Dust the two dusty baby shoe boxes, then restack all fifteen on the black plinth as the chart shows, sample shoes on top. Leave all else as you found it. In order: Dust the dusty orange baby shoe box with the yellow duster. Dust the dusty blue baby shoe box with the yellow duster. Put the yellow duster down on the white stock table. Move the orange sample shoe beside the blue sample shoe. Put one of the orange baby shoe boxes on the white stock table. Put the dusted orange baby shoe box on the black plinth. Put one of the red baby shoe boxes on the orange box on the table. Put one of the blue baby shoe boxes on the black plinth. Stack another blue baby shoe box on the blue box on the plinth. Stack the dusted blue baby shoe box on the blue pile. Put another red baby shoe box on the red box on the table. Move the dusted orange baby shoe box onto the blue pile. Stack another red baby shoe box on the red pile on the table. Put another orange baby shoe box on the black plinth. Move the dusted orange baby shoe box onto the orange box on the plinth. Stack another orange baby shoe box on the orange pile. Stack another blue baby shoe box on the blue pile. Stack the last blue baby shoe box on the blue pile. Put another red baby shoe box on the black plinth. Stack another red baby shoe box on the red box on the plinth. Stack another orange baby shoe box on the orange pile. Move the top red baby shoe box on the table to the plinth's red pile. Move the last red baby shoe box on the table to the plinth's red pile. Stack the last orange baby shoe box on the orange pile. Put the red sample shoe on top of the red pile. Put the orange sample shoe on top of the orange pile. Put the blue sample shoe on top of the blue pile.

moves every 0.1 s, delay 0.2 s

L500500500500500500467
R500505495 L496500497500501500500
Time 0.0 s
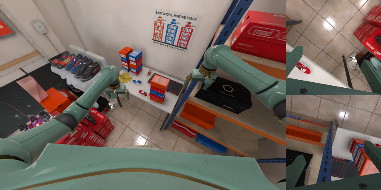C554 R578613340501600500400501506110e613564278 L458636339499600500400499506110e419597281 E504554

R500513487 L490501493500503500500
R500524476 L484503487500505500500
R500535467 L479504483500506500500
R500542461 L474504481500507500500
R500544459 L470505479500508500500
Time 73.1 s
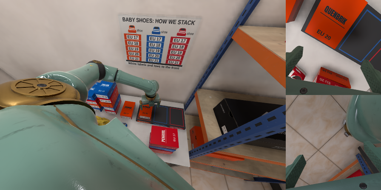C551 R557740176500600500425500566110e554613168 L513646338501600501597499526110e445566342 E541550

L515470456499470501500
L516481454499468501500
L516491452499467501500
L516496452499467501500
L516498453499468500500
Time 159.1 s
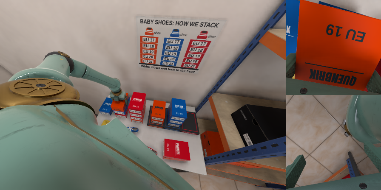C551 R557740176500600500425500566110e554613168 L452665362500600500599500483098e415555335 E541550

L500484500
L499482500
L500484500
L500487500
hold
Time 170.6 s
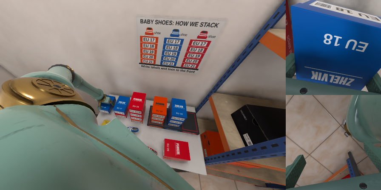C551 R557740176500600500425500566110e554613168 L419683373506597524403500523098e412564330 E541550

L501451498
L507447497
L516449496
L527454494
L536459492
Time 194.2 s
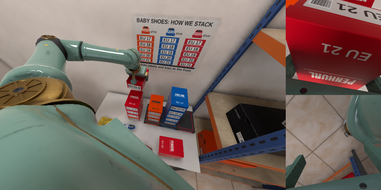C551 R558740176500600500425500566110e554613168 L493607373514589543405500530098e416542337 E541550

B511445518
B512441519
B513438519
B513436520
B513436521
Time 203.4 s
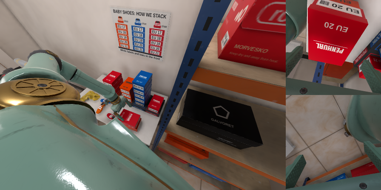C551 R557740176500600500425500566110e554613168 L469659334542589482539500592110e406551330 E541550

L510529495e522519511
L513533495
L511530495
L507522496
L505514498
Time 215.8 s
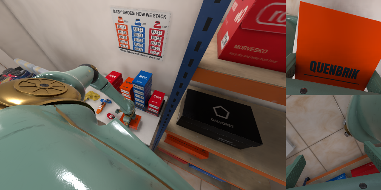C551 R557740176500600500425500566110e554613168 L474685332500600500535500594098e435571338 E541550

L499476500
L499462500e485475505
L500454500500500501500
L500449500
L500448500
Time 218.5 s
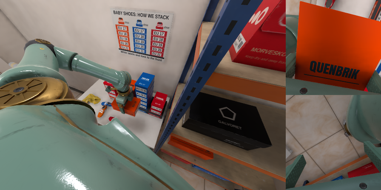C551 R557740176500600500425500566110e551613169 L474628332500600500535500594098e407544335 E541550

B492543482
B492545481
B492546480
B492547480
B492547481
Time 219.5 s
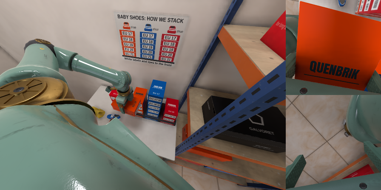C551 R558740176500600500425500566110e552613169 L474628332500600500535500594098e408544335 E541550

B494534486
B494531487
B495527489
B496522491
B497517493
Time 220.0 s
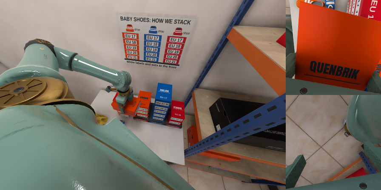C551 R558740176500600500425500566110e552613169 L474629332500600500535500594098e408544334 E541550

B498511495
B499506497
hold
hold
hold
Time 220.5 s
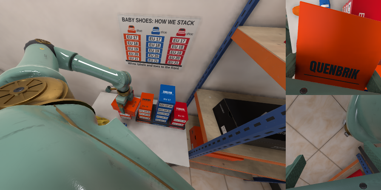C551 R558740176500600500425500566110e554613168 L474628332500600500535500594098e409544333 E541550

hold
L505499504500507500500
L511499509500514500500
L518498514500522500500
L522498518501529500500
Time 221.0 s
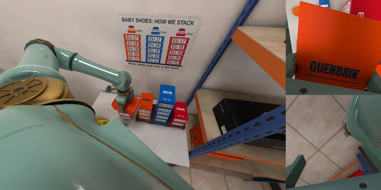C551 R558740176500600500425500566110e554613168 L476628333500600500541500591098e411544335 E541550

L524499519501532500500
L525499520501532499500
L526499520500532499500
L526499520500532499500
L525500519501532500500
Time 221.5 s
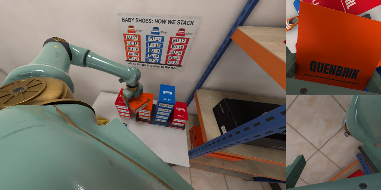C551 R557740176500600500425500566110e554613168 L488628343500600500582500557098e423545341 E541550

L525502519501533500500e526500509
L525507520501533499500
L524514520501531499500
L517523514501523500500
L510528508501513500500
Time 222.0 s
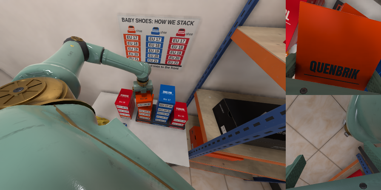C551 R557740176500600500425500566110e554613169 L501631353500600500600500500098e437548346 E541550

L504524503500506499500
L501516501
L499509500
L499506500501500500512
hold
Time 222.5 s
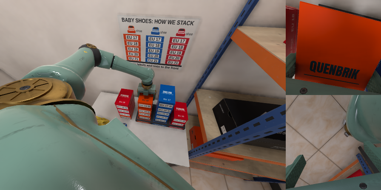C551 R557740176500600500425500566110e554613169 L505642356500600500598500482098e443554346 E541550

hold
hold
hold
L500500499
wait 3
L500492500
L500484500
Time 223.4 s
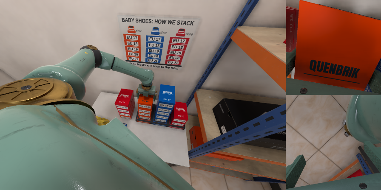C551 R557740176500600500425500566110e554613169 L505644356500600501598500482110e443554346 E541550

L499472500
L497464500
L486462500503500500500
L474467499507500499500
L462480499511500498500
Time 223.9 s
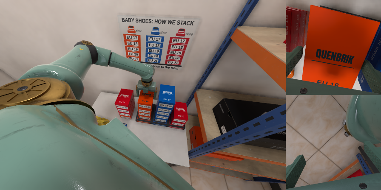C551 R557740176500600500425500566110e554613169 L504631356500600501598500482110e436547345 E541550

L454491499514500497500
L451498499515500497500
L450500498515500498500
L452505498514500498500
L456510498513500498500
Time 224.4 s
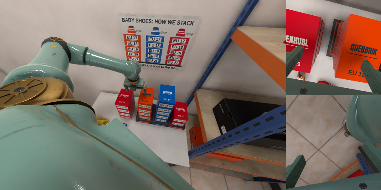C551 R557740176500600500425500566110e554613169 L482623356505597524598500481110e410544334 E541550

L465515499510501498500
L476517499507501498500
L487512500504500499500
hold
hold
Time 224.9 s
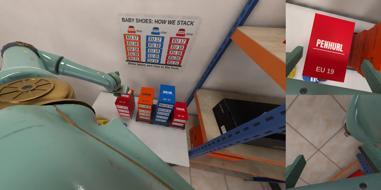C551 R558740176500600500425500566110e554613169 L463630356509590542598500481110e398542324 E541550

hold
L500509504
L501521508
L502531511500499500500
L503534513
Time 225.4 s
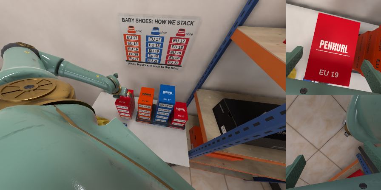C551 R558740176500600500425500566110e554613169 L463635357508590543598500481110e400544326 E541550

L502530511
L501523508
L501514505e511504508
L501509503
L501505503
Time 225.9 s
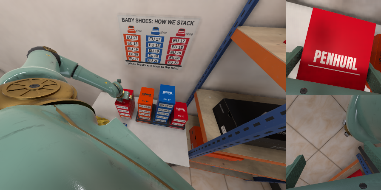C551 R557740176500600500425500566110e554613169 L464649363508590543598500482110e409549332 E541550

L500504501
L500502501
hold
hold
L500499499500500500491
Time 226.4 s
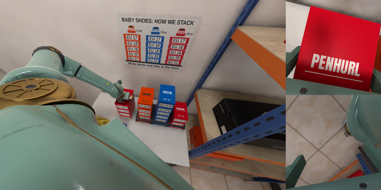C551 R557740176500600500425500566110e554613168 L465650364508590543598500482110e410549333 E541550

hold
L499500500500500500494
hold
L500499500
L500495500
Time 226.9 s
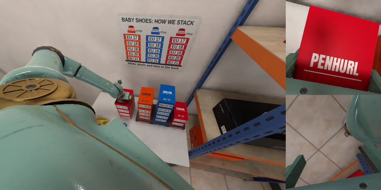C551 R557740176500600500425500566110e554613168 L464650363508590543598500482098e410549333 E541550

L500490500
L500485500
L500482500
L500483500
L500486500
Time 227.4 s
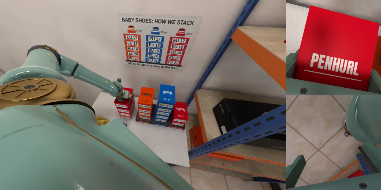C551 R557740176500600500425500566110e554613168 L464645363508590543598500482098e407547331 E541550

L500492500
hold
hold
L503488499
L507475499
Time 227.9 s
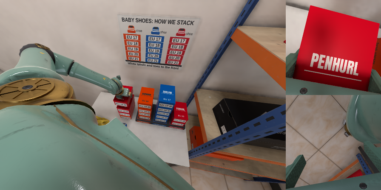C551 R557740176500600500425500566110e554613168 L464641363508590543598500482098e405546330 E541550

L512461498
L517453498
L527454496
L537460495
L546469494
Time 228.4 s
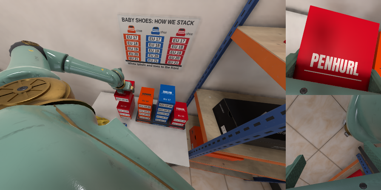C551 R558740176500600500425500566110e554613168 L474620362508590543598499482098e403543328 E541550

L551475493e541497529
L552478492e549493529
L552479492e552493525
L552484491e554495521
L554489491e556494518
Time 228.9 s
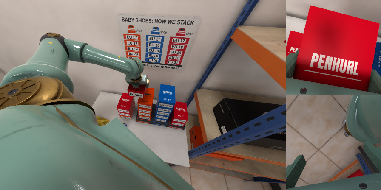C551 R557740176500600500425500566110e554613168 L498608358508590543598500482098e424541342 E541550

Re500501498 L555494492
L556496491
L556498491
L555500491500501500500
L555499491
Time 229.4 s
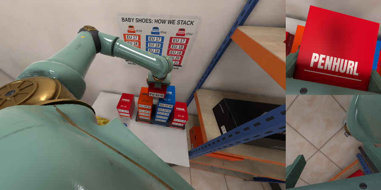C551 R557740176500600500425500566110e553613168 L528605354508590543598500482098e456538348 E541550

L555499491
L556499491
L555501492501500499500
L554507492
L548517493
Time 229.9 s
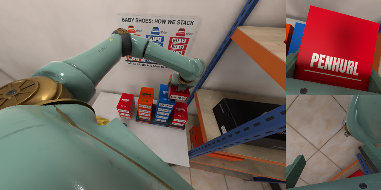C551 R557740176500600500425500566110e554613168 L557606349507590542598501482098e485540342 E541550

L532533495
L515547498
L504554501
L500557501
L498557501
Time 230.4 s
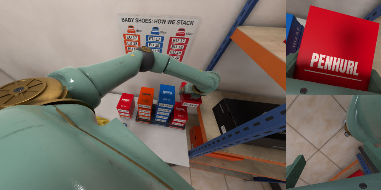C551 R557740176500600500425500566110e554613168 L573625347507590543598501482098e500553331 E541550

L499555500
L498548501
L498539501
L498527501
L498518501
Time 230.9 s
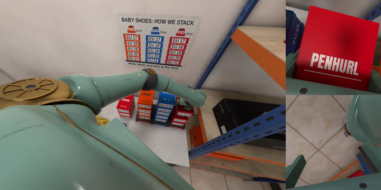C551 R557740176500600500425500566110e554613168 L573653347507590543598501482098e504569322 E541550

L498510501
L499507500500500500512
L499503501
hold
hold
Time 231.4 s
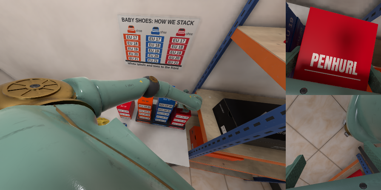C551 R557740176500600500425500566110e554613168 L572657347508590543598500482110e505573319 E541550

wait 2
L499492500
L499482500e496486513
L500468500
L500457500
L500449500
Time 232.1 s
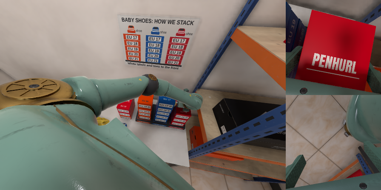C551 R557740176500600500425500566110e553613168 L572650347508590543598500482110e503568323 E541550

L499447500
L499446500
L498446501e494467513
L491448501499500501500e490466514
L481453502e480469517
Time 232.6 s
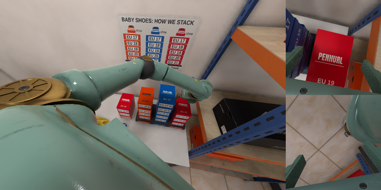C551 R557740176500600500425500566110e554613168 L572625347508590543598500482110e499552333 E541550

L465470504498500501500e467478521
L452485505497500501500
L446495506496500501500
L446498506496499501500
L446500505496499502500
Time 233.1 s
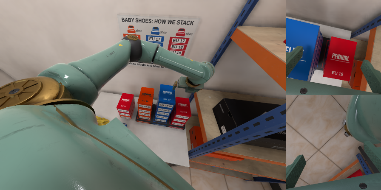C551 R557740176500600500425500566110e554613168 L556608349508591540598500481110e480542344 E541550

L445501505496500502500
L444501506496500501500
L444501506496500501500
L445501505496500502500
L445502505496500502500
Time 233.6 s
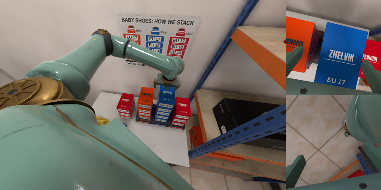C551 R557740176500600500425500566110e554613168 L527608352508594534598499481110e451541348 E541550

L446505505
L446509505497500501500
L447515505496500501500
L449519506496499501500
L450521505497499501500
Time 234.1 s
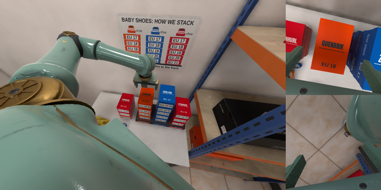C551 R557740176500600500425500566110e554613168 L499611355506596529598500481110e423542341 E541550

L451522505497500501500
L454526504
L459532504498500501500
L470541503498500501500
L480546502
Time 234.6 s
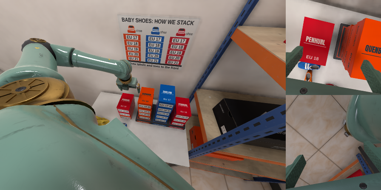C551 R558740176500600500425500566110e554613168 L473624357505597524598500481110e405543330 E541550

L486543501499500500500
L490533501
L495518500
hold
hold
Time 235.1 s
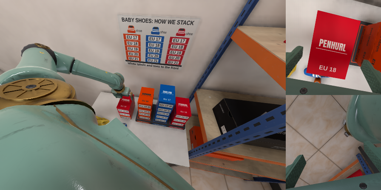C551 R557740176500600500425500566110e554613168 L464644358504598521598500481110e407547331 E541550

hold
hold
L500500500
L501505501
L501515503
L502525506e517508511
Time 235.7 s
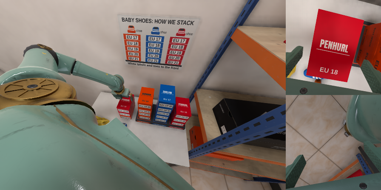C551 R557740176500600500425500566110e554613168 L464646358504598522598500481110e407547331 E541550

L502533507
L502532507
L501526503
L500517502
L500511502
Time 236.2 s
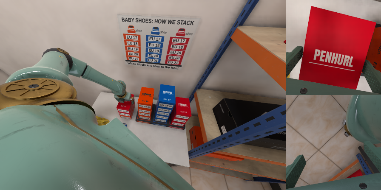C551 R557740176500600500425500566110e554613168 L465662361504598521598500481110e416553336 E541550

L500507501
L500505501
hold
L500501500
L500500500
